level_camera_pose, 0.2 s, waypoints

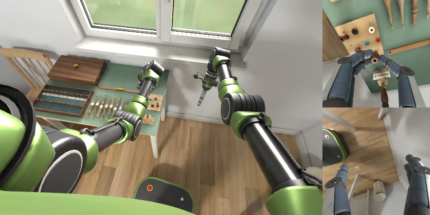R 244 748 531, 1 100 9, 43 -9 90, 126, tips 0 -75 146, 12 74 147, -12 74 147. L -94 827 609, 0 100 0, -86 0 52, 12, tips 0 15 145, 12 -15 146, -12 -14 147. Camera 913, 0 86 50, 100 0 0
R561687383501600509543491590126t500500500i500500500m500500500 L477707402500600500414500552012t500500500i500500500m500500500

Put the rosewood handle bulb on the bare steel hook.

L478696390500600500414500552000t500496498i500504499m500503499
